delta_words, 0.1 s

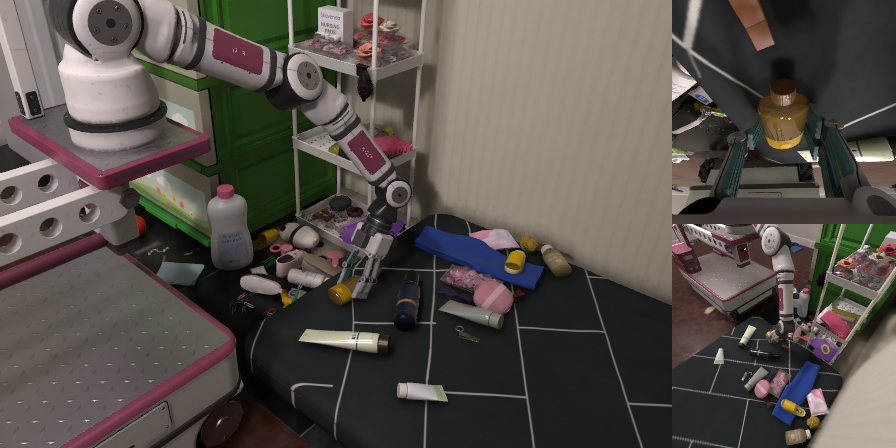R 37 867 1133, -38 87 -32, 63 -1 -78, 53. Camera 973, 0 52 85, 100 0 0

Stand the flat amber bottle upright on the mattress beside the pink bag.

R right 3 up 21 away 4 tipaway 3 tipright 4 close 13
